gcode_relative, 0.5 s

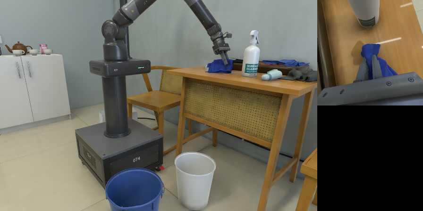R 541 487 812, 50 -1 -87, 1 -100 1, 12. Camera 1233 -616 929, -74 60 -30, 63 77 0

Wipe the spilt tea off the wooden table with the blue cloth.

G91 G1 X30.8 Y27.5 Z-36.5 A0.0 B0.0 C0.0 S6.3
